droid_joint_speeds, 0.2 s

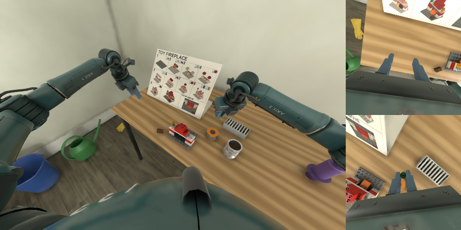R joints 66 37 -65 100 -121 90 40, 530 -152 108, 31 5 -95, 27 -96 3, 14. L joints 72 45 -63 78 -105 83 -1, 597 280 135, 27 -15 -95, -50 -87 0, 51. Torso joints 310. Base. Camera 110 11 500, 70 10 -71, 14 -99 0

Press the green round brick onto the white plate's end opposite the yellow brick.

[0.04, -0.13, -0.12, 0.40, 0.15, 0.08, -0.45, 1.00, 0.00, 0.00, 0.00, 0.00, 0.00, 0.00, 0.00, 0.54, 0.000, 0.000, 0.000, 0.00]
